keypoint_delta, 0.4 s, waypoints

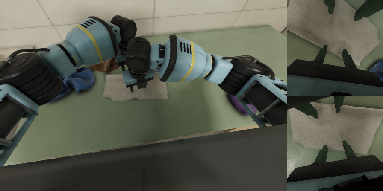R -25 429 311, -5 98 17, 93 -2 37, 49. L -64 433 405, 3 100 -6, -93 1 -38, 49. Base. Head -8 58. Camera 1280, 0 85 53, 100 0 0

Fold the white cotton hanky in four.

R551493552512503460475501513 L446499495526500476489500529 B500500500 E501500
